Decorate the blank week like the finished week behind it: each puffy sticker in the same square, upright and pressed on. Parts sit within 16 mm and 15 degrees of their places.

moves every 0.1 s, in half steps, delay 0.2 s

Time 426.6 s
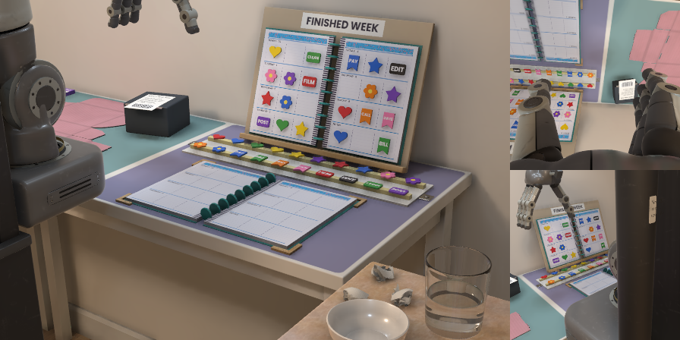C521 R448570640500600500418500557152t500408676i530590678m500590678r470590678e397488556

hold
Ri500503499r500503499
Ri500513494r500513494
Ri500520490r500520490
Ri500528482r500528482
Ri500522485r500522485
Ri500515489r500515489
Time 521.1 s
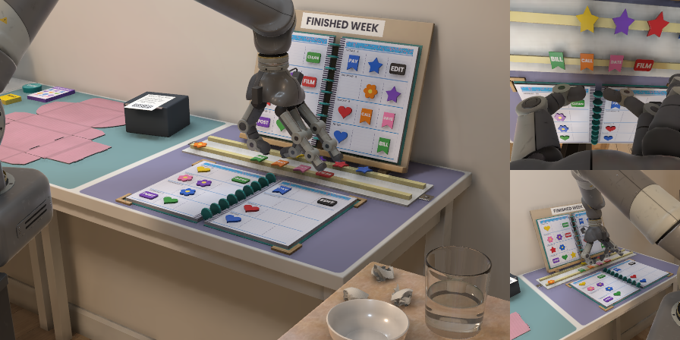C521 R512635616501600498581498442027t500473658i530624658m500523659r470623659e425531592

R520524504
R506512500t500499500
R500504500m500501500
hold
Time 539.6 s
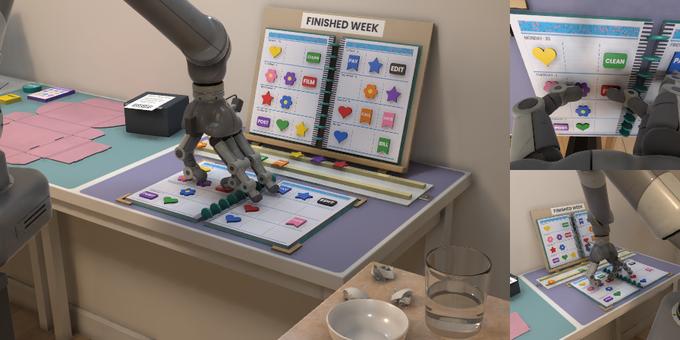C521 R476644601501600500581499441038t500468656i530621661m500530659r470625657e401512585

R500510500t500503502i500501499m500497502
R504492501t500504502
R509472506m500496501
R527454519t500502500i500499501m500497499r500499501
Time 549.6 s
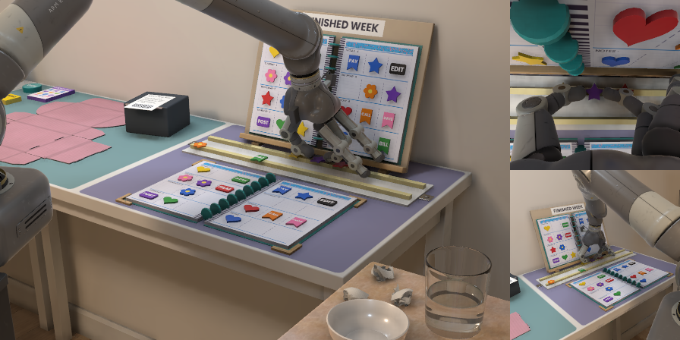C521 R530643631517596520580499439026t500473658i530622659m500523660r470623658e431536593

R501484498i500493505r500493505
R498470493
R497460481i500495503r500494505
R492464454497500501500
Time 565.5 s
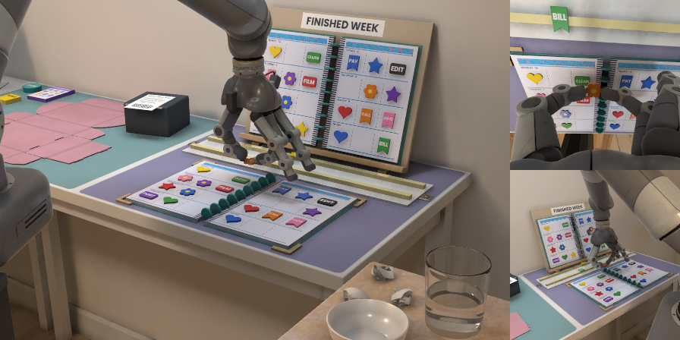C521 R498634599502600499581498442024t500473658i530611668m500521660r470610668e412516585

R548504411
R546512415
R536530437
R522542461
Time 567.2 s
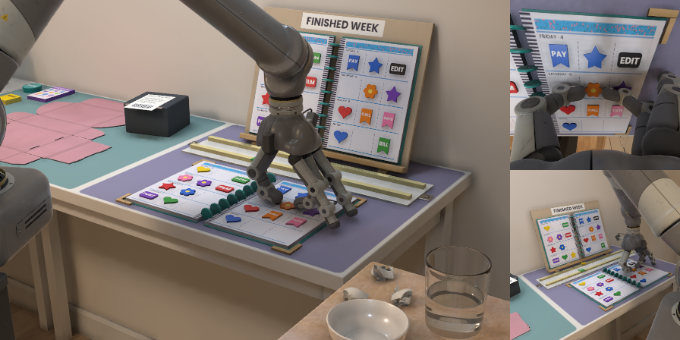C521 R512644574502600499581497441029t500470658i530611668m500523660r470610667e428520580

R506480496494500493500i500510492r500509493
R520486486495500491500i500507494r500507495
R533500476495500491500r500505496e510514508
R525516480
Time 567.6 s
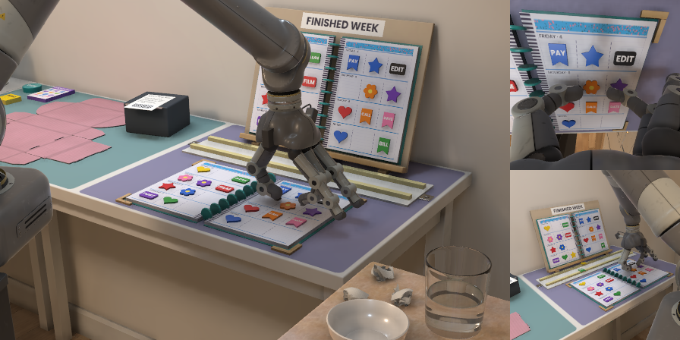C521 R515642572508600495581491442038t500468658i530623659m500529660r470622659e426519581

R509522495
R500514500r500501499
hold
Rt500499503
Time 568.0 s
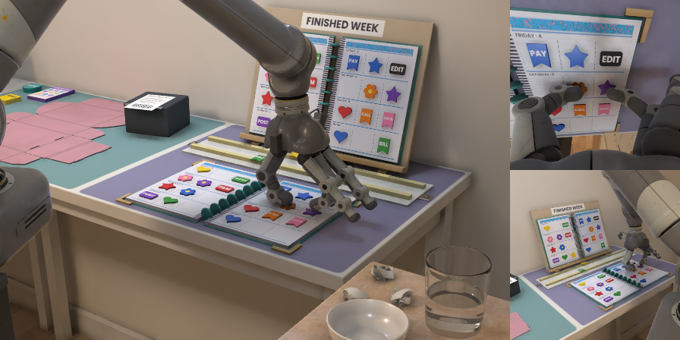C521 R517644570508600495581490442037t500469656i530624658m500529660r470624657e429522582

hold
R502506501
R501488503t500498504
R501468513
R501454541503500497500t500499501
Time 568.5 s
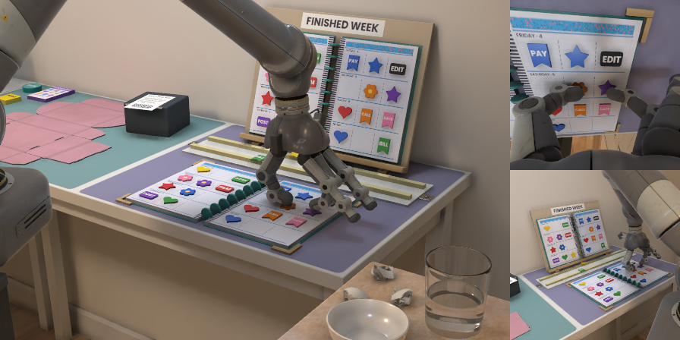C521 R517643571508600495581491442038t500468658i530624658m500529660r470625657e428521582

R501456569505500498500t500501499
R503476585507502498500
R505494597510502497500
R504500598510500497500
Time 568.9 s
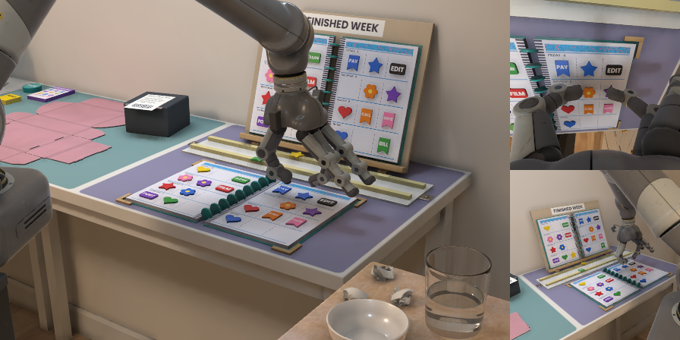C521 R517635584510600498580491441038t500468659i530624657m500529660r470625657e423520583

R503500598510500497500
R503500598512500496500
R504500598512500496500
R504500598512500496500e495526524
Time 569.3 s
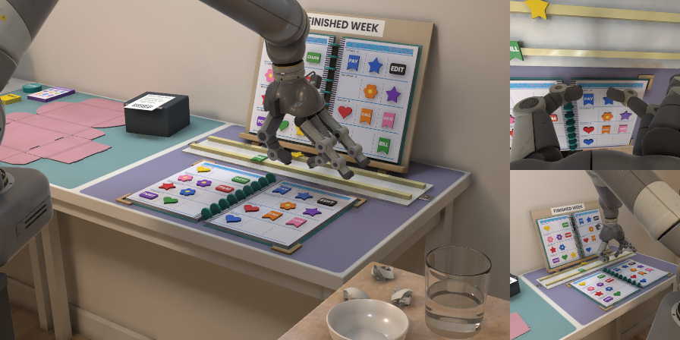C521 R518635606512599506580494440038t500468658i530624657m500529660r470625657e422523588

R503500598510500497500
R502504593510500497500
R503508585510500497500
R503520563
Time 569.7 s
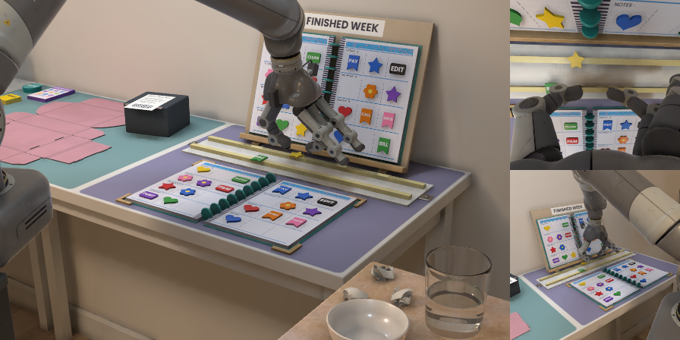C521 R518635628513598513580497439038t500468658i530624657m500529660r470625657e421530593

R501528541
R501522520
R500510504
R501504498
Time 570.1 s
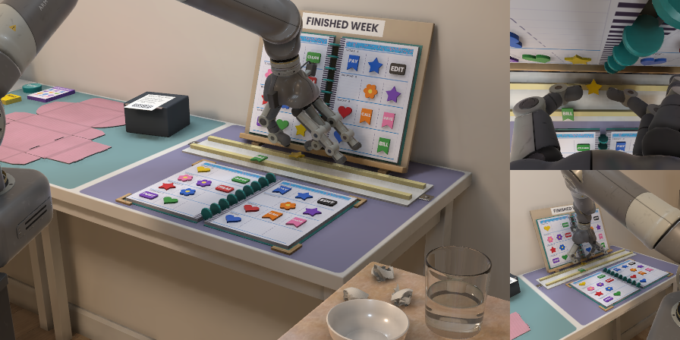C521 R519640638514598515580498439038t500468658i530624657m500529660r470625657e423535597

hold
hold
hold
R500510500t500505500m500496500
R500520500m500495500
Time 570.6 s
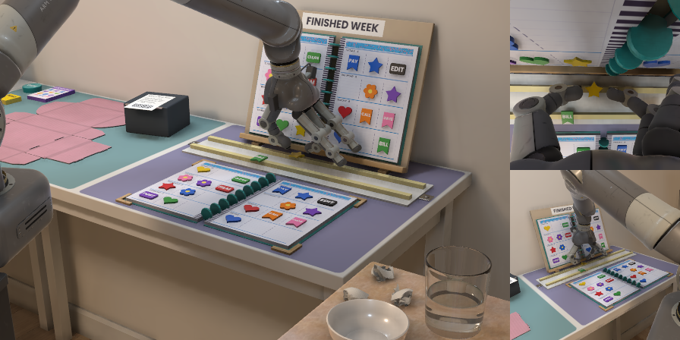C521 R519640638514598515580498439038t500468658i530624657m500529660r470625657e423536597

R500516500m500495500
Rt500504500m500495500
Rm500495500
Rt500503500m500495500
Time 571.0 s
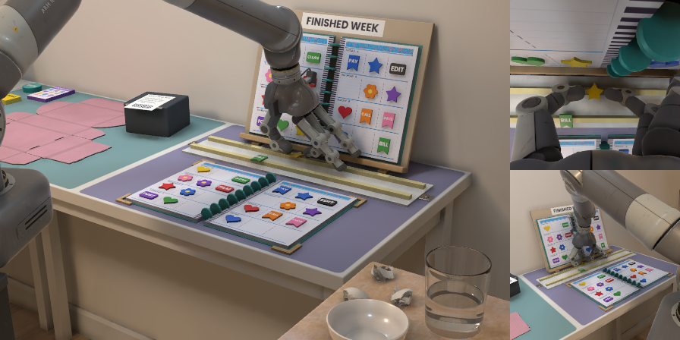C521 R519643638514598515580498439029t500472658i530624657m500525660r470625657e423537597

Rt500498500m500499500
Rt500500498i500498502m500497498r500497503
Ri500493505r500493506
Rt500502499i500493506m500496499r500493506
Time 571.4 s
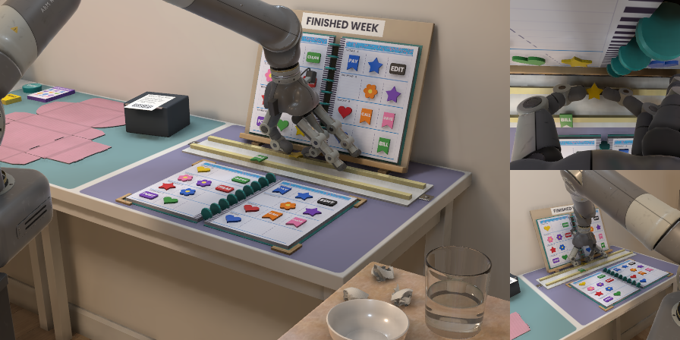C521 R519643638514598515580498439026t500473658i530624658m500522660r470624657e423537597

R500492500i500493506r500493505
R498484499i500493505r500494504
R495472496r500494504
R488464487
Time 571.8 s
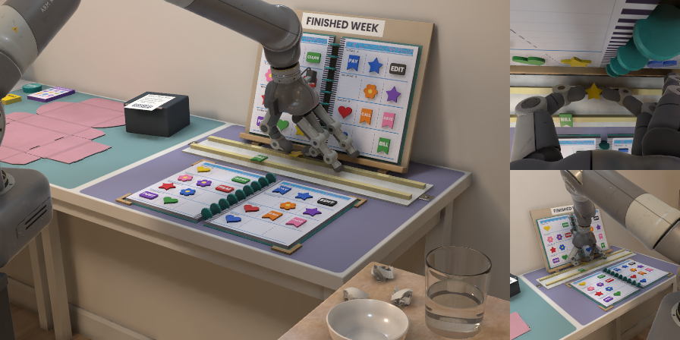C521 R519641638514598515579498439026t500472658i530616664m500522661r470616664e423536597

R472464468i500498502m500497498r500497503
R454472448499500497500
R443484432497500497500
R436496428497500497500i500499500r500499500
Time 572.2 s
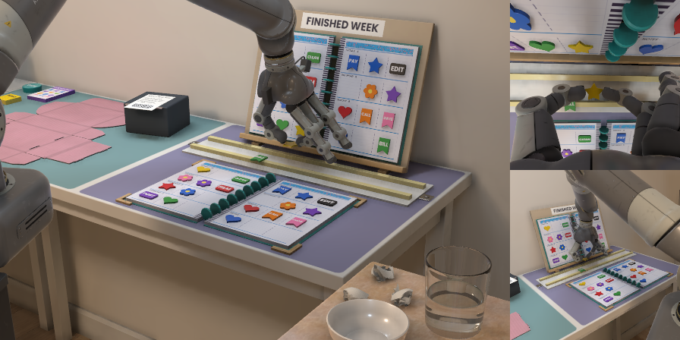C521 R513634631515598515579497439026t500472658i530612667m500522660r470612667e417526593

R437500426495500496500i500502499r500502499
R435500425495500496500e447454471
R435500425494500498500i500499500r500499500
R435502425494500498500i500503498r500503498
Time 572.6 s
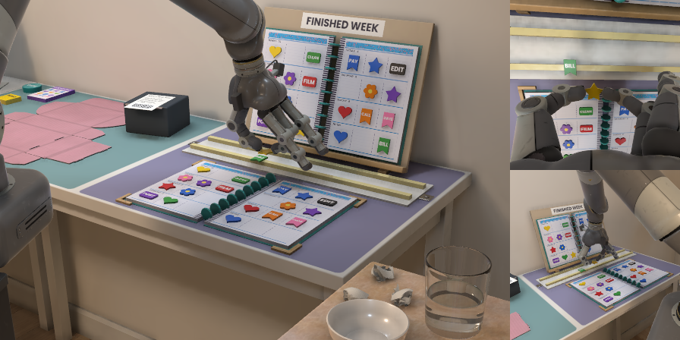C521 R499634615519597514579493440026t500472658i530614666m500522660r470614666e405514585

R437502426495500496500
R435500425495500496500
R435500425494500498500
R437502426494502498500
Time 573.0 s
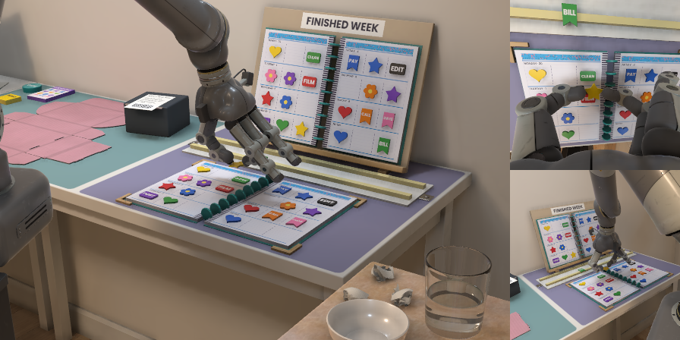C521 R485634598522597511579489440026t500472658i530614666m500522660r470614666e395504574

R437504426495502496500
R439510431
R453524445496500499500
R470536462
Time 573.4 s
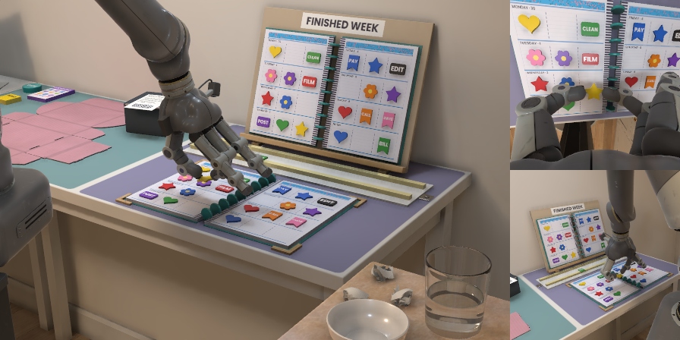C521 R471635581525596509578486440026t500472658i530615665m500522660r470615665e388496560

R484534481
R495524491
R499514497
hold
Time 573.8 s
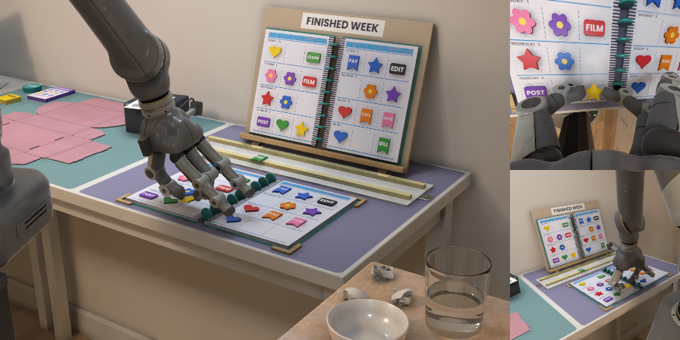C521 R466642576525596508578484440026t500472658i530615665m500522660r470615665e391496559

hold
hold
R501502503t500501500i500501499m500498499r500501499
R501506503t500499500i500501500m500499500r500501500
Rt500498500m500502500
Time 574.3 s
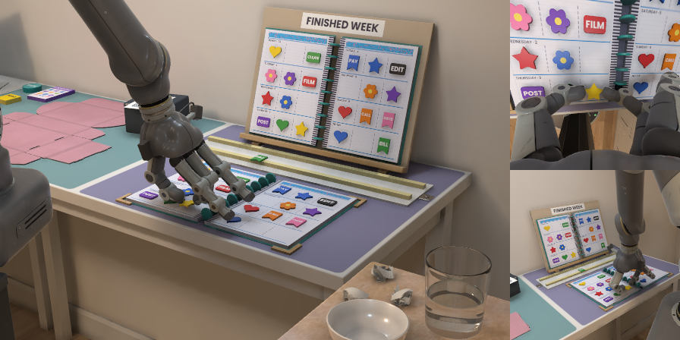C521 R466642576525597507578484440026t500472658i530615665m500522660r470615665e392496559

Rt500497500i500501499m500503500r500501499
Rt500495500i500501500m500505500r500501500
R500500500499500502500t500494501i500502499m500507500r500502499
R499494502495498513500t500494501i500505496r500505496
